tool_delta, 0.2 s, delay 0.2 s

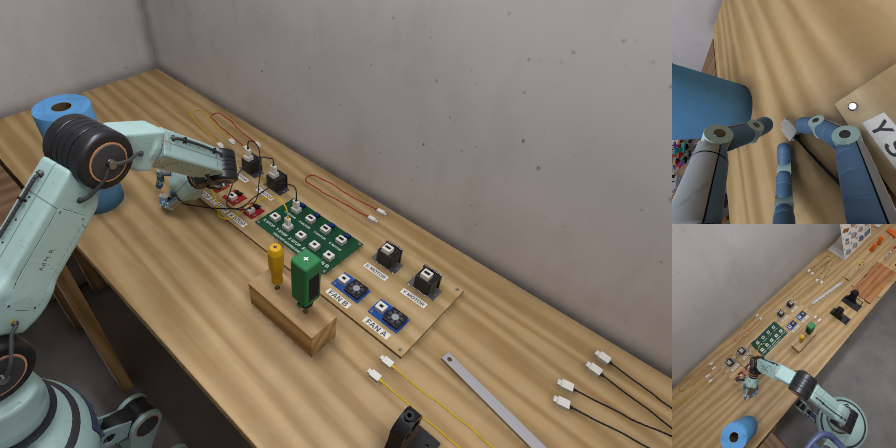R -427 794 945, -73 60 33, 55 80 -24, 30, tips 0 -23 146, 20 12 146, -20 12 147. Base. Camera 1679, 3 69 73, 100 -4 0

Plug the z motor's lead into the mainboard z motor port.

R501501509500498499501t500500500i500500500m499500500 B500500500
